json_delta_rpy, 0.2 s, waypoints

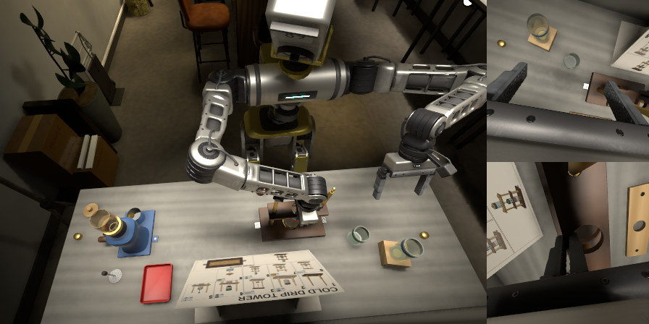R 398 -10 922, 0 -1 -100, -100 2 0, 7. L 408 239 1078, 42 0 -91, 0 -100 0, 110. Base. Camera 641 -206 1705, -51 3 -86, 10 100 -2

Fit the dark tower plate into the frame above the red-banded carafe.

{"right": {"position": {"x": 0.0, "y": 0.0, "z": -12.0}, "rotation": {"roll": 0.1, "pitch": 0.0, "yaw": 0.0}, "grip": 0.00}, "left": {"position": {"x": 0.9, "y": -0.7, "z": -0.5}, "rotation": {"roll": 0.0, "pitch": -0.1, "yaw": 0.1}}, "base": {"forward": -0.1, "left": 0.0, "turn_left": 0.0}}
